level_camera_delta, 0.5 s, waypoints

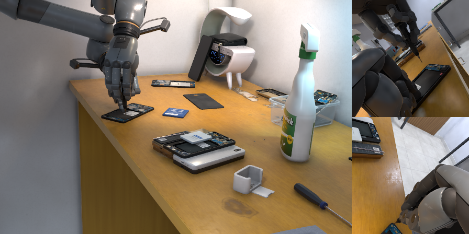R -108 301 1038, 0 100 1, -19 1 -98, 0, tips 20 41 122, 24 54 124, 6 57 125, -14 43 56. L -123 363 1131, 26 88 -39, -48 47 74, 0, tips 23 -43 81, 23 -47 124, 6 -44 75, -13 -40 67. Base. Camera 377, 1 32 95, 100 -4 0

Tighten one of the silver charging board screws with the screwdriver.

R501501500500500500500t496515494i500498499m500486493r500500500 L499507500501500500500t500499499i500503499m500500501r500500500 B500500500
